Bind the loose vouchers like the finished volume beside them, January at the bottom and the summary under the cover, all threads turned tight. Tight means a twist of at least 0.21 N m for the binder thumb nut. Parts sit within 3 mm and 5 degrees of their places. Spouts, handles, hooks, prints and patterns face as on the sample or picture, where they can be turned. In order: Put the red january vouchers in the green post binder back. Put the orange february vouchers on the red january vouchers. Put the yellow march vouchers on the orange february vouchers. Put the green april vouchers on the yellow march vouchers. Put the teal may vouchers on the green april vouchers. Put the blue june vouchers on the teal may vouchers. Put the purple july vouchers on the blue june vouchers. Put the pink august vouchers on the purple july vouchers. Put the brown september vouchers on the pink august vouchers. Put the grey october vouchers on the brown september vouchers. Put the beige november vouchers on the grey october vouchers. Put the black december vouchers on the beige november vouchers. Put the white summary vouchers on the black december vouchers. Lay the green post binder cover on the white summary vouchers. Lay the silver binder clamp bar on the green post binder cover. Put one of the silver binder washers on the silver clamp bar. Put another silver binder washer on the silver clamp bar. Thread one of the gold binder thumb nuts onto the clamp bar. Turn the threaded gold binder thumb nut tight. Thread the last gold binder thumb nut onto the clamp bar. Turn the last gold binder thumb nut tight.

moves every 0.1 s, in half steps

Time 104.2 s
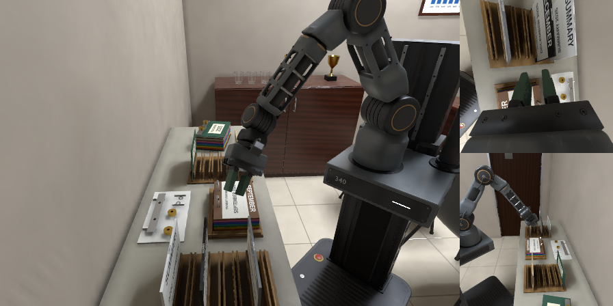C528 R500597385468576443410456492022e572496426

R525498427509506461500
R527498426509506461500
R527502426509506461500
R527510423509508464500
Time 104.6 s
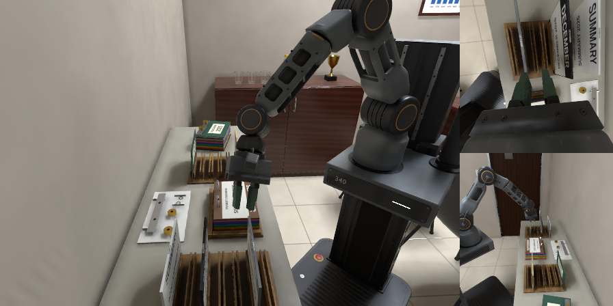C528 R506597369488585449402483494022e572499419

R524514431506506469500
R518516443505504478500
R510514465503502487500
R506506485501502494500
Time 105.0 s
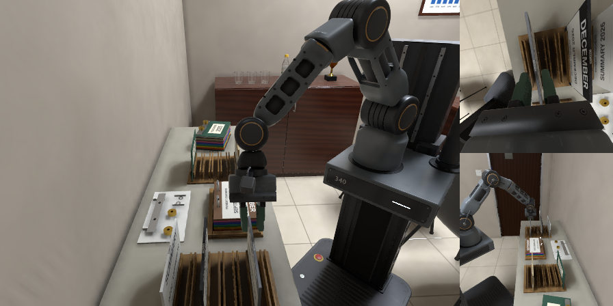C528 R509600357501588453400499497022e569503412

hold
hold
hold
R500518500
